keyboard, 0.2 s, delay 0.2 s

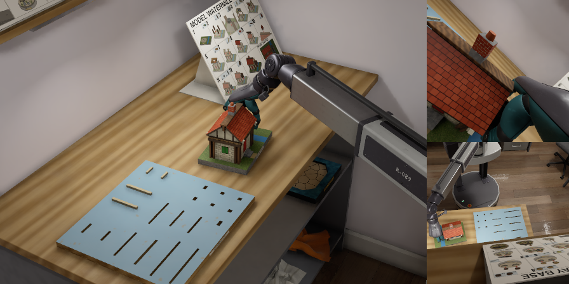R 68 1036 1648, 1 100 1, -91 0 43, 66, tips 16 3 123, 24 85 123, 6 85 123, -8 29 64, -17 31 56. Base. Camera 1954, -1 56 83, 100 2 0

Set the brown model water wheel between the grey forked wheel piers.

> z4 thumb 0 -1 0 index 0 1 0 middle 0 1 0
